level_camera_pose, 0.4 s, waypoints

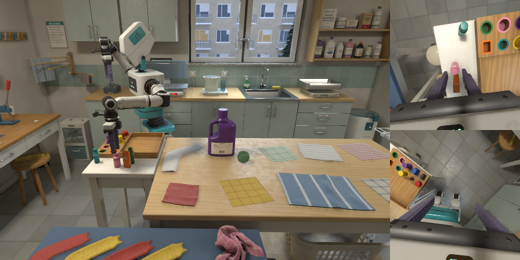R -641 295 1791, 0 100 0, -49 0 87, 128. L -431 571 1155, 0 100 0, 1 0 100, 45. Base. Camera 681, 0 37 93, 100 0 0
R340574698500600500451500587128 L392643539500600500501500600045 B500500500

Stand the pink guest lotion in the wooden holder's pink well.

L392655539
